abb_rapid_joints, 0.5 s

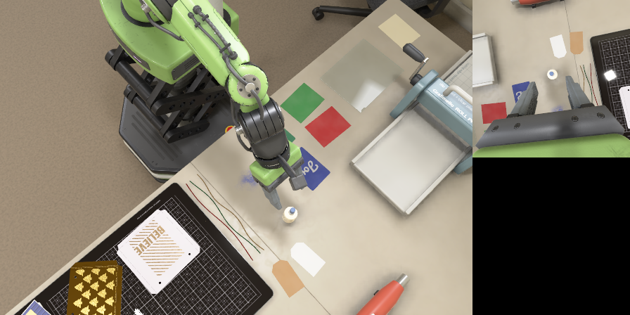R joints -69 53 23 76 15 24 160, 112 590 143, 1 45 -89, 100 -1 0, 56. Torso joints 177. Camera 342 679 969, -23 -25 -94, -74 67 0
MoveAbsJ [-69.0,53.2,23.1,76.4,15.1,24.4,159.8], vmax, fine, tool0;
g_MoveTo 56.5;
Set_torso [177.2];

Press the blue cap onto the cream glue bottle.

MoveAbsJ [-66.2,45.9,25.0,83.7,15.0,25.2,160.8], vmax, fine, tool0;
